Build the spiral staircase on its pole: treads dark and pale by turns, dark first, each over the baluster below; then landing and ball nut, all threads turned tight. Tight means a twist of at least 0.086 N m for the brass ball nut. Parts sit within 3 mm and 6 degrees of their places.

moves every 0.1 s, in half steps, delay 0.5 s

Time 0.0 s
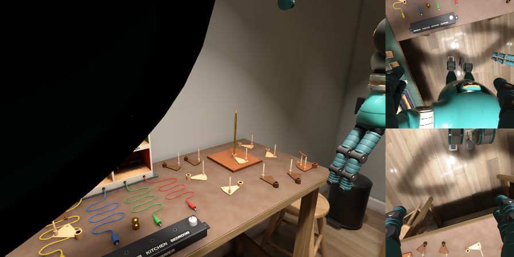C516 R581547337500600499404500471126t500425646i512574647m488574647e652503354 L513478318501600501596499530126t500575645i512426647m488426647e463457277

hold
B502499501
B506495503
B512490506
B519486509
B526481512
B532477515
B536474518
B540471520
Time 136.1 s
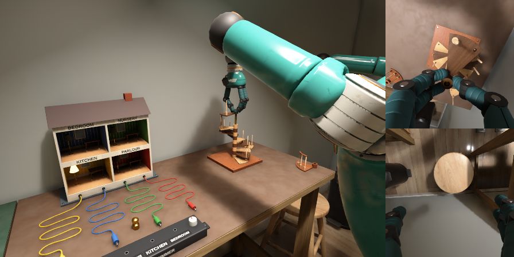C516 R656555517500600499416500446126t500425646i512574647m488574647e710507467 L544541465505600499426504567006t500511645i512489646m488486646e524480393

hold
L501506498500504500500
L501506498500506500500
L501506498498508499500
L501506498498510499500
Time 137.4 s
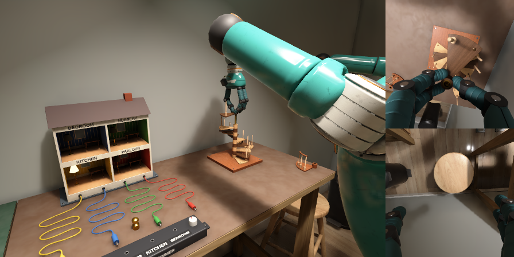C516 R656555517500600499416500446126t500425646i512574647m488574647e710507467 L544541465505600499432504573006t500511645i512489646m488487646e523481393

hold
L499498498
L499492498500498500500
L499488498500496500500
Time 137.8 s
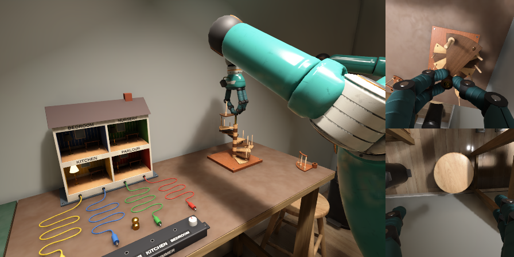C516 R656555517500600499416500446126t500425646i512574647m488574647e710507467 L544542465505600498435505576006t500511645i512489646m488487646e523481394

L499488496500494500500
L501494498500494500500
L500498500500494500500
Lt500485493
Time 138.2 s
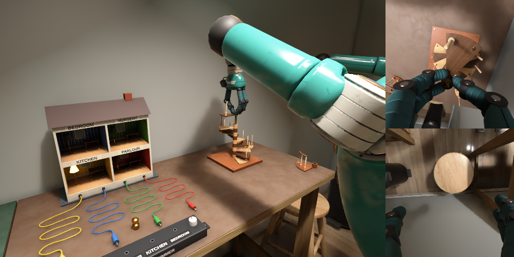C516 R656556517500600499416500446126t500425646i512574647m488574647e710507467 L544542465505600498435505575006t500511645i512489646m488487646e523481394

hold
hold
L498502499500492500500
L498504499500486500500
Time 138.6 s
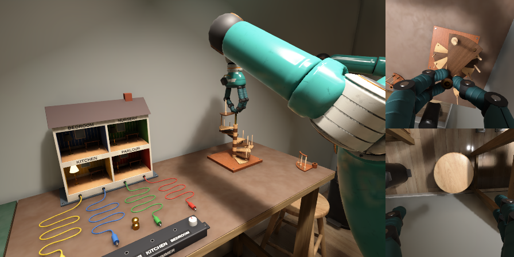C516 R656555517500600499416500446126t500425646i512574647m488574647e710507467 L544540465505600499431505573006t500511645i512490646m488487646e523480393

L498504499500490500500
L498504499
L500506500500502500500
L500506500500506500500
L498504499499508502500
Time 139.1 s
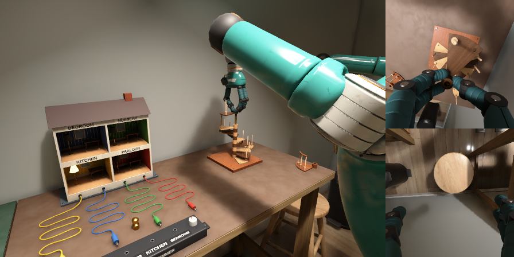C516 R656555517500600499416500446126t500425646i512574647m488574647e710507467 L544541465505600499429505570006t500511645i512490646m488487646e523480393

L499504498499506502500
L499502498500506500500
L498502499498506499500
L498504499498500499500
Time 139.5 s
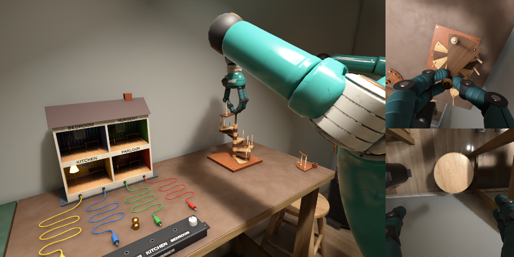C516 R656555517500600499416500446126t500425646i512574647m488574647e710507467 L544541465505600499426505567006t500511645i512490646m488486646e523480393

L499504498500494500500
L499502498500492500500
L499502498500492500500
L499504498
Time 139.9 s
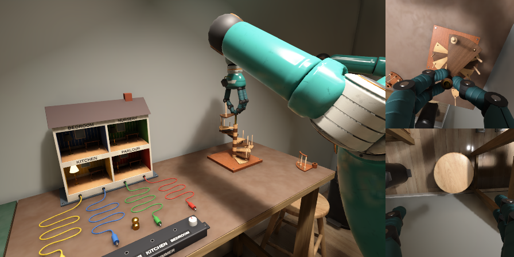C516 R656555517500600499416500446126t500425646i512574647m488574647e710507467 L544542465505600499430504571006t500511645i512490646m488486646e523481393

L499504498499502502500
hold
hold
hold
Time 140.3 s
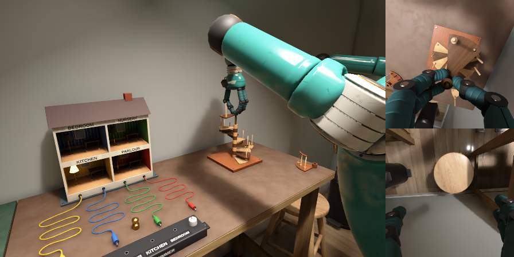C516 R656555517500600499416500446126t500425646i512574647m488574647e710507467 L544542465505600499428505569006t500511645i512490646m488486646e523481393

L501508498500498500500
L501516498500496500500
L501526498500496500500
L501530498500494500500e499504502
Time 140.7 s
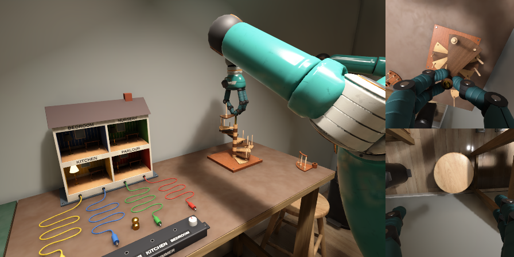C516 R656555517500600499416500446126t500425646i512574647m488574647e710507467 L544543465505600499427504569006t500511645i512490646m488486646e523481393

L501534498498494499500
L501532498500496500500
L501524498500498500500
L501514498
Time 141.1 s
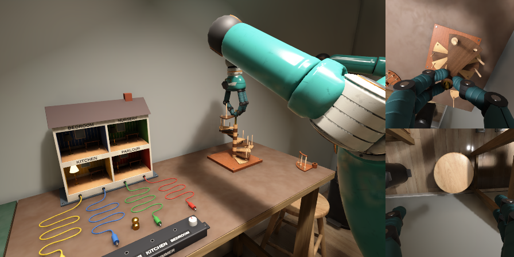C516 R656555517500600499416500446126t500425646i512574647m488574647e710507467 L544544465505600499426504567006t500511645i512490646m488486646e523482394

hold
hold
L501502498t500488495i500505498m500510496
L501500498t500496499i500502500m500504499
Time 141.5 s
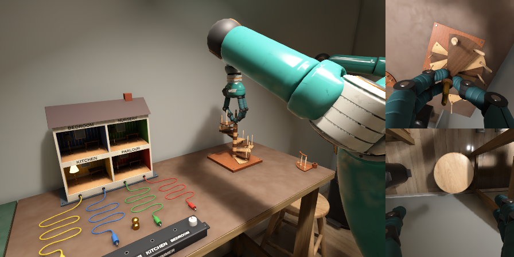C516 R656555517500600499416500446126t500425646i512574647m488574647e710507467 L544551465505600499424504565006t500511645i512490646m488486646e522483394

Lt500501500i500499500m500499500
Lt500502500i500498500m500498500
Lt500503500i500497500m500497500
L500500500t500503499i500495500m500496500
Lt500511499i500490500m500489500
Li500491500m500491500
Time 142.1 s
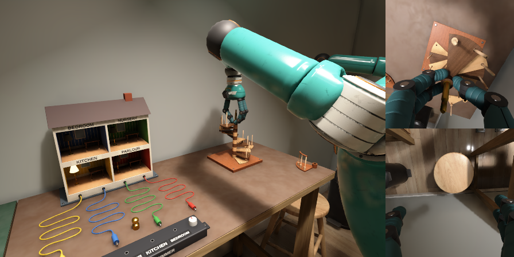C516 R656555517500600499416500446126t500425646i512574647m488574647e710507467 L544552465505600499423505564006t500512646i512490646m488486646e522484394

Lt500507500i500493500m500496500
hold
R490500499t500507500i500493500m500493500 L500488500
R468498496t500512500i500488500m500488500 L500464500
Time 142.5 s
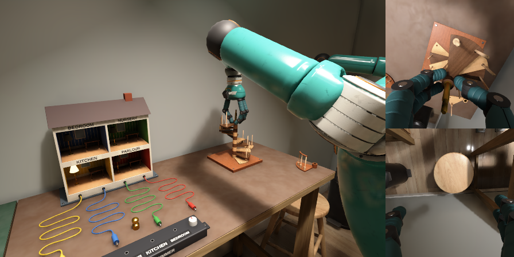C516 R656555517500600499416500446126t500425646i512574647m488574647e710507467 L544552465505600499424505564013t500515646i512487646m488483646e522484394

R437498493500498500500t500511500i500489500m500489500 L494436492
R411500492500496500500t500509499i500490499m500490499 L484412476
R392506490500496500500t500507500i500489500m500489500 L468416453
R385514488500494500500t500506500i500489500m500489500e415518539 L446446423
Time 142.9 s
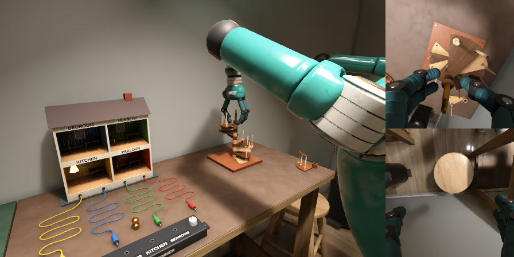C516 R656555517500600499416500446126t500425646i512574647m488574647e710507467 L544552465505600499424505564030t500524645i512478646m488476646e522484394

R383526487500494500500t500506500i500488500m500488500e413518532 L432474402501500502500
R385532488500494500500t500507500i500489500m500489500e410522527 L428484394
R387538487500492500500t500507500i500489500m500489500e410524521 L430490393499500502500
R388540489502492501500t500508500i500488500m500488500 L431498396499500502500
